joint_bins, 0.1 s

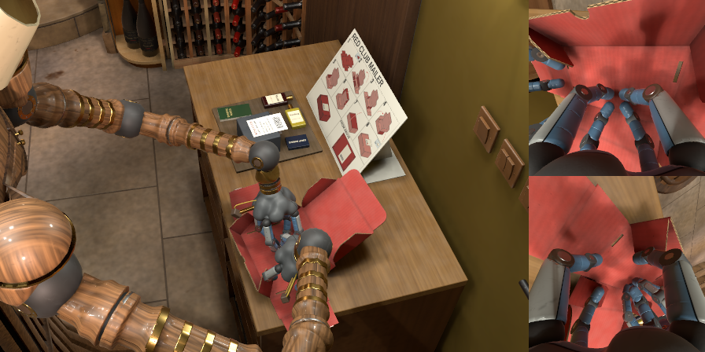R joints 45 75 -112 101 82 -53 -34, 631 -87 849, 0 38 -93, 0 93 38, 78, tips 0 -49 179, 52 0 179, 0 49 179, -52 1 178. L joints 42 44 -86 96 58 -78 2, 645 15 826, 3 -39 -92, -69 66 -30, 20, tips 0 20 178, 21 0 178, 0 -20 179, -21 1 179. Torso joints 411. Base. Camera 224 -901 2329, 24 59 -77, 93 -38 0

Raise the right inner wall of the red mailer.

131 129 128 128 129 126 125 85 128 131 127 124 127 127 128 123 126 133 128 127 128 128 128 128 128 128 128 47 128 128 128 128 128 128 128 128 128 128 128 128 128 128 128 128
